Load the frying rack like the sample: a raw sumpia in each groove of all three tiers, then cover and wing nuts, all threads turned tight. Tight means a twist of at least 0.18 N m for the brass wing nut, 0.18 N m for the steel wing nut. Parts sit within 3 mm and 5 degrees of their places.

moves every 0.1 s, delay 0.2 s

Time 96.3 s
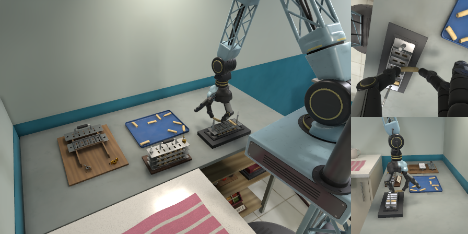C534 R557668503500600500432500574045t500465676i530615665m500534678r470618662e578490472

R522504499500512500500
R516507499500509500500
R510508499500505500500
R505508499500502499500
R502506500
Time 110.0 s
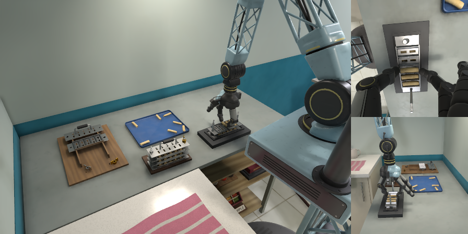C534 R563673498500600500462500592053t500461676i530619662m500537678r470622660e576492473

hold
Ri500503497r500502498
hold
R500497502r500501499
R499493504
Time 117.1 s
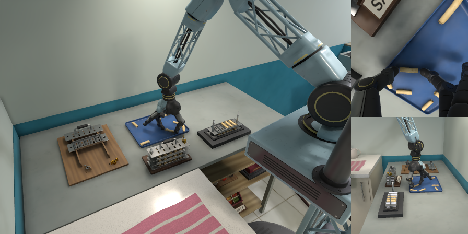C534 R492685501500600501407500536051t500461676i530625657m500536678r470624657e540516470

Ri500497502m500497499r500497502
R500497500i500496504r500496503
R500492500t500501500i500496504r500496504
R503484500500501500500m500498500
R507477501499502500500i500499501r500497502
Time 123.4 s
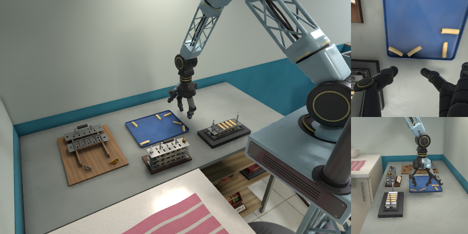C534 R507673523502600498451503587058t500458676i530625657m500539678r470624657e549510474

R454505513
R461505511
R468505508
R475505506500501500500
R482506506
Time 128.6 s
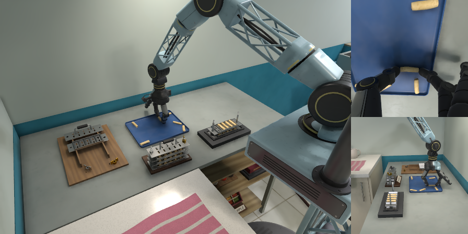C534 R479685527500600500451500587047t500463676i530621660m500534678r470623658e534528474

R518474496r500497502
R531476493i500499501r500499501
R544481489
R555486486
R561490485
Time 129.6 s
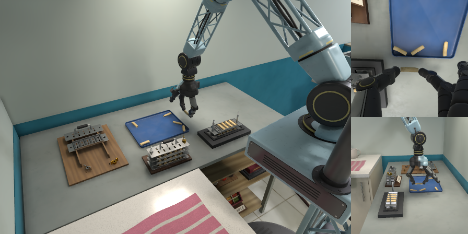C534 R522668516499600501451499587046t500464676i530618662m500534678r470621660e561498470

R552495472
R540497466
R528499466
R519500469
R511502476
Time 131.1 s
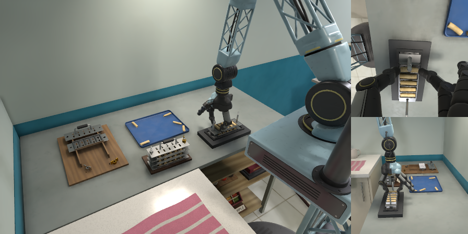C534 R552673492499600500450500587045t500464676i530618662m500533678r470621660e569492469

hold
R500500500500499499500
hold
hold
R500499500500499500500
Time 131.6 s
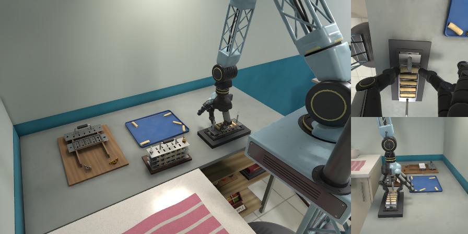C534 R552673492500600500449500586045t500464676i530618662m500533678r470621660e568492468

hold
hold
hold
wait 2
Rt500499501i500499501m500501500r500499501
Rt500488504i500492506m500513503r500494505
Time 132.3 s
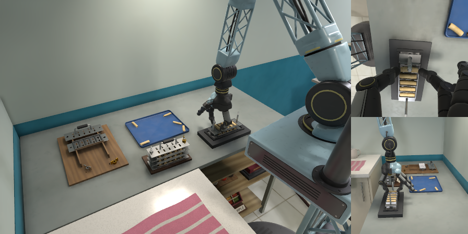C534 R552673492500600500449500586045t500464676i530618662m500533678r470621660e568492468

Rt500464506i500482512m500531506r500482512
Rt500454502i500479513m500543502r500474515
Rt500457497i500481510m500542497r500478512
Rt500472494i500487506m500528495r500486506
Rm500515496
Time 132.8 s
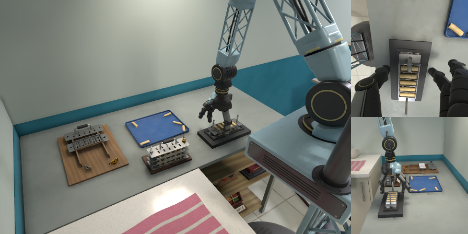C534 R552673492500600500449500586130t500422681i530597675m500575682r470597675e568492468

Rt500494498
Rt500496498
R500497500t500501499i500496500m500498499r500496500
R500490500t500505499i500493500m500494500r500493500
R499480499t500509500i500491500m500491500r500491500
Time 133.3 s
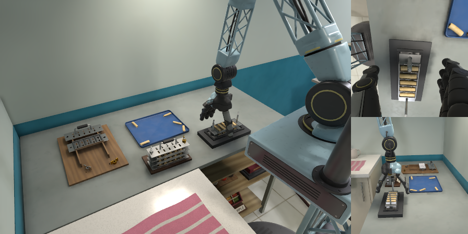C534 R552672492500600500449500586152t500409676i530589678m500589678r470589678e569491468

R497471499500499500500t500510500i500490500m500490500r500490500
R492467499500495500500t500510500i500490500m500490500r500490500
R486467498499491500500t500508500i500490500m500490500r500489500
R477474496499487500500t500507500i500490500m500489500r500489500
R468483495500482500500t500506500i500490500m500489500r500489500
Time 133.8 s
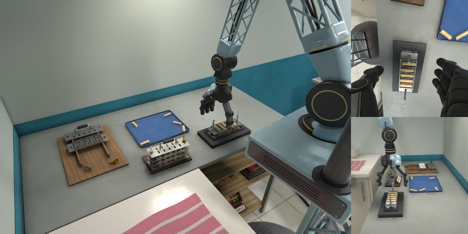C534 R549658491500600500443500582127t500423677i530573679m500574678r470573678e575482457

R460492495500478500500t500506500i500490500m500489500r500489500
R455497494500474499500t500507499i500490500m500489500r500489500
R453500493499472500500t500508499i500489500m500489500r500489500
R451501492499472500500t500509499i500489500m500489500r500489500
R451500493500472501500t500509500i500489500m500489500r500489500
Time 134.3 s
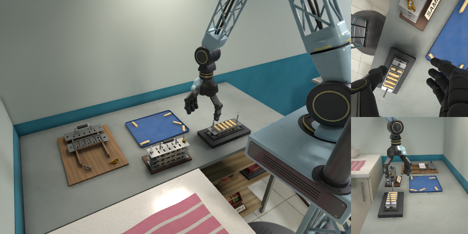C534 R528653488501600500414501551101t500432676i530558679m500557678r470556678e570482454

R451500492500472501500t500510500i500489500m500490500r500495500
R452500492500472501500t500510500i500495500m500495500r500495500
R452501493500472500500t500510500i500495500m500496500r500496500
R451501493499472500500t500510500r500496500
R451500492499473501500t500501500i500499500m500499500r500499500
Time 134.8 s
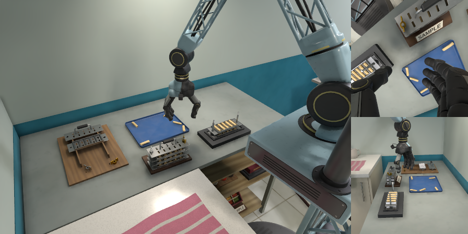C534 R501653484501600500400501500076t500445676i530546679m500545678r470546678e561489457

R452500493500473501500t500505499i500496499m500496499r500496499
R452500492500472501500t500501500i500499500m500499500r500499500
R451501492500472501500t500505500
R452501493500472501500t500505500i500498500m500499500r500498500
R452500493500472501500t500510499i500495499m500495499r500495499
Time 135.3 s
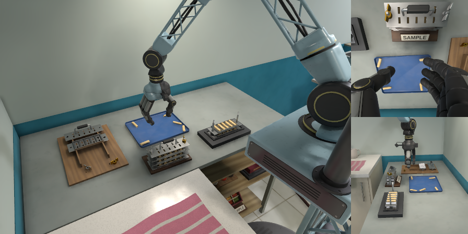C534 R475653480501600500413501450068t500451676i530543678m500543678r470543678e551499462

R451500492500472500500t500502500i500501500m500501500r500501500
R451501492500472500500i500502500m500502500r500502500
R451501492499472501500
R452500492499472501500
R452500493500472501500
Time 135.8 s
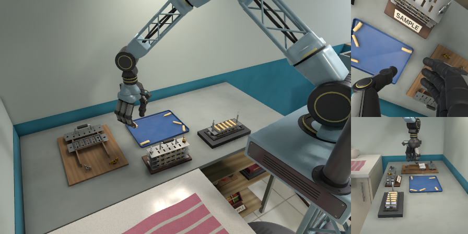C534 R449653476501600500451500413063t500456676i530542678m500542678r470542678e539514467

R451501492500472501500
R451501491500472501500
R452501492500472501500
R452500491500472501500
R453502492500473501500
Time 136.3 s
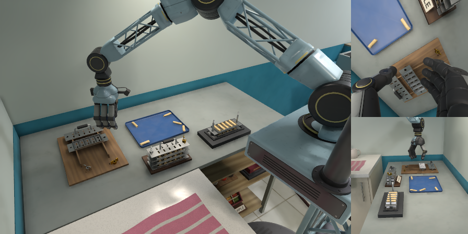C534 R423653472501600499501499400064t500455676i530543678m500543678r470543678e525533467

R455504493500475501500
R462511493501479501500
R470520494501483501500
R480527496501488501500
R488531499500493501500
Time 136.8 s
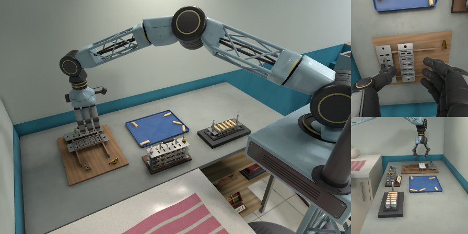C534 R401657468501600499543499410064t500455676i530543678m500543678r470543678e511557459

R494528499500496501500
R498524500
R499517500
R500512500
R500507500
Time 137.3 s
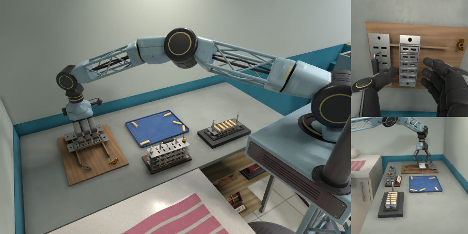C534 R397671468501600499550499413064t500455676i530543678m500543678r470543678e507569456

hold
hold
hold
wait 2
R501504501
R501509502
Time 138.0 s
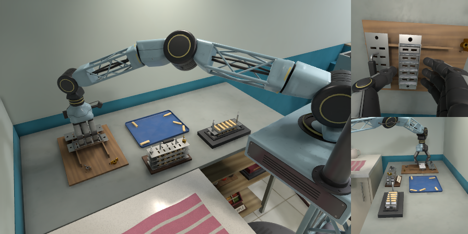C534 R397673468500600500549500413064t500455676i530543678m500543678r470543678e507570456

R500513502
R500513501
R500510500
R501506500
hold
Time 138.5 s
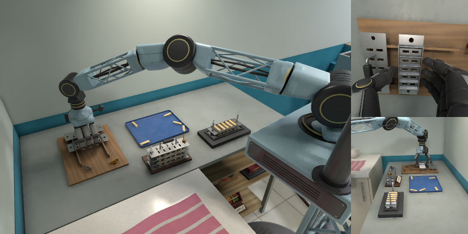C534 R397679468500600500549499413064t500455676i530543678m500543678r470543678e506574456

R500500500
hold
hold
hold
Rt500502500i500498500m500498500r500499500
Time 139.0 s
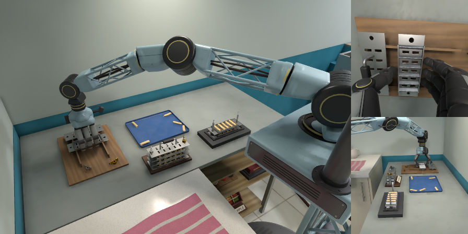C534 R397679468500600500549499413064t500455676i530542678m500543678r470543678e506575455

Rt500505500i500495500m500495500r500495500
hold
Rt500505500i500496500m500495500r500495500
Rt500503500i500499500m500499500r500499500
Rt500508498i500496499m500497499r500498499
Rt500514497i500493499m500494499r500495499
Rt500514497r500494499
R501498500t500515497i500492499m500492499r500492499
R501493500t500514497
R501485500t500513497r500493499
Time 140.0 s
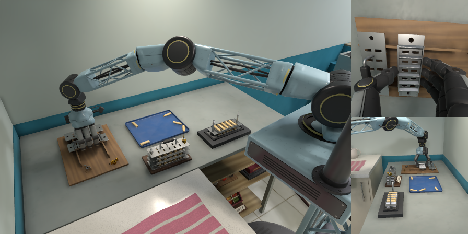C534 R397679468500600500549499413055t500460676i530539678m500539678r470539678e506574456

R503473501501502501500m500493499
R507465502500504500500t500512498i500493499r500494499
R515464504500508500500t500511498e515464515
R525471506500513500500m500494499e519459520
R536480507500519500500
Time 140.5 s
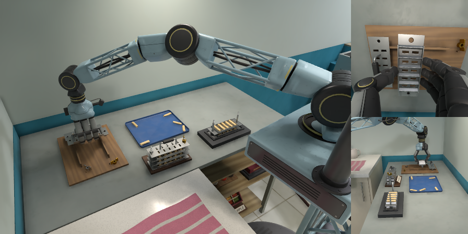C534 R401666469500600500544500410055t500460676i530538678m500538678r470539678e510561459

R544486508499523500500
R549491509499526500500
R551493511500528500500
R552494510500528499500
R552494509499528499500
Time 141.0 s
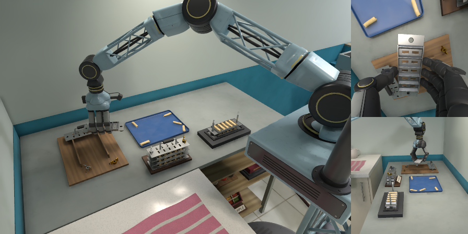C534 R423660473499600501502501400055t500460676i530538678m500539678r470539678e525535468

R552494510499528500500
R552494510499527500500
R551494509499527499500
R551494510500528499500
R551494509500528499500
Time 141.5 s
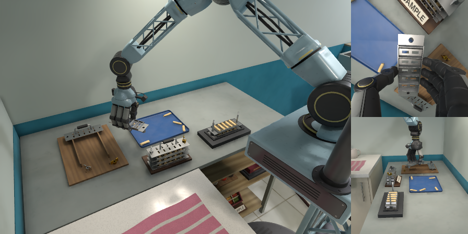C534 R451657478499600500452499412055t500460676i530538678m500538678r470539678e540515469

R551494509499527499500
R551494510499527500500
R551494510500528500500
R552494508500528499500
R551494508499527499500
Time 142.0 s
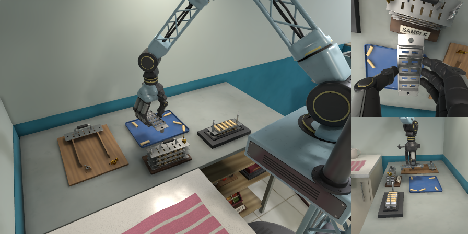C534 R479655483498600500414498448055t500460676i530538678m500538678r470539678e553499465

R551494509499527499500
R552494510500527499500
R551494509500527500500
R550495509499528500500
R551495509499528499500
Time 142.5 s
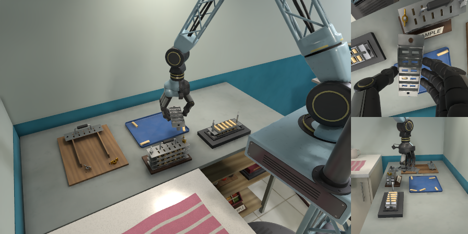C534 R509652488498600500400498502055t500460676i530538678m500538678r470539678e566488460

R552494509500527499500
R551494508500527499500
R551494509499527500500
R550495509499527500500
R549495509499526499500
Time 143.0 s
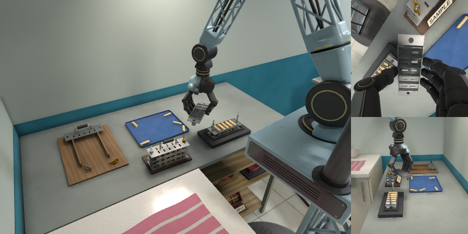C534 R533650493498600500412498547055t500460676i530538678m500539678r470539678e578480456

R544495507500524499500
R539497507500521499500
R533499506500518499500
R527501505500515500500t500510498i500494499r500495500
R521504503500511500500
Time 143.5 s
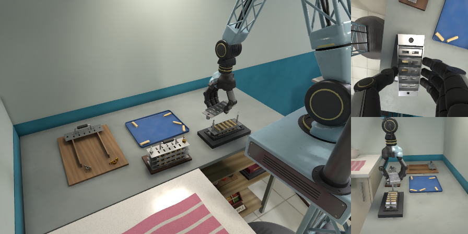C534 R556649497498600500440499580055t500460676i530538678m500538678r470539678e587476455

R515506502500507499500
R508507501500504499500
R502507501
R501504500
hold
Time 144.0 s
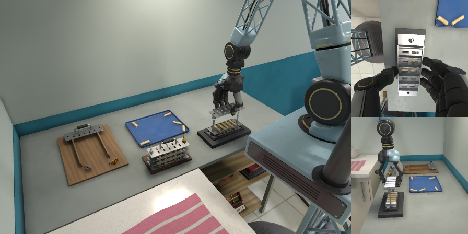C534 R563652498498600500450499587055t500460676i530538678m500539678r470539678e588478458

R500499500
hold
hold
hold
hold
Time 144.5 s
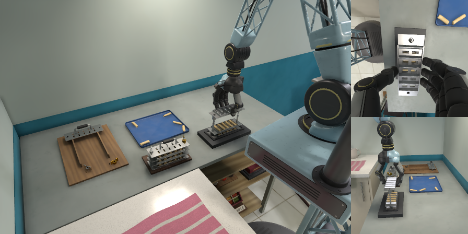C534 R563653498498600500450499587055t500460676i530538678m500539678r470539678e588478458

R500501500
R500502500501501500500
R500504500
R500505499501500500500
R500505500
R500504500
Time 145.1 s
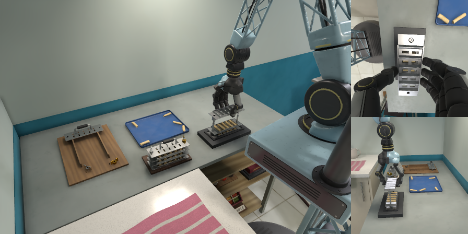C534 R563655498498600501451498587055t500460676i530538678m500539678r470539678e586479459

R500502499
hold
hold
hold
R501503500
R501508500
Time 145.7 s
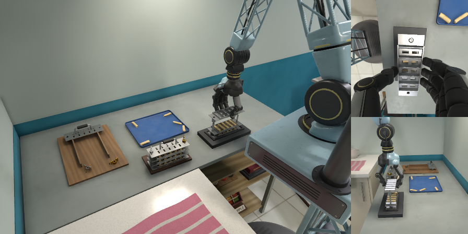C534 R563656498498600502451498587055t500460676i530538678m500539678r470539678e585480460

R500515500
R500521500
R500522500
R501520500
R501515500
